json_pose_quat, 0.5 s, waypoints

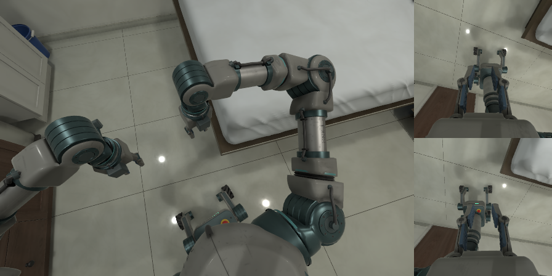R 453 -108 889, -1 1 -100, 3 -100 -1, 36. L 450 116 888, 0 -1 -100, 2 -100 1, 36. Base. Camera 257 -25 1369, 31 -19 -93, -51 -86 1
{"right": {"position": [0.453, -0.108, 0.889], "rotation": [0.005, -1.000, -0.013, 0.005], "gripper": 0.036}, "left": {"position": [0.450, 0.116, 0.888], "rotation": [0.005, 1.000, 0.012, -0.002], "gripper": 0.036}, "base": [0.000, 0.000, 0.000]}

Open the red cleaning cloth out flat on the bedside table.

{"right": {"position": [0.452, -0.109, 0.890]}, "left": {"position": [0.449, 0.115, 0.889], "rotation": [0.005, 1.000, 0.012, -0.001]}, "base": [-0.089, -0.127, -0.201]}
